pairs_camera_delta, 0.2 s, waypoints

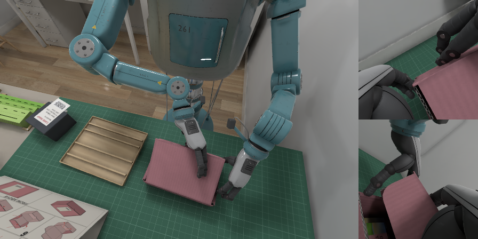R 48 124 520, 0 82 58, 35 54 -76, 96, tips 15 -11 124, 20 107 124, 4 106 125. L 138 184 524, -28 43 86, 24 -83 50, 82, tips 17 4 124, 21 -93 126, 4 -93 125. Base. Camera 630, 1 -52 -86

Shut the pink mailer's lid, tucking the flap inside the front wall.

R: position x=+4 y=+6 z=+8 rotation rx=+2.8 ry=-2.5 rz=-3.5 grip=-7 thumb thumb_x=+0 thumb_y=+4 thumb_z=+1 index index_x=+1 index_y=-2 index_z=+1 middle middle_x=+0 middle_y=+1 middle_z=+0 | L: position x=-1 y=+7 z=+17 rotation rx=-0.1 ry=+0.4 rz=-0.3 grip=-15 thumb thumb_x=-2 thumb_y=-11 thumb_z=+1 index index_x=+0 index_y=+3 index_z=+0 middle middle_x=+0 middle_y=+2 middle_z=+0 | base forward=+0 left=+0 turn_left=+0.0
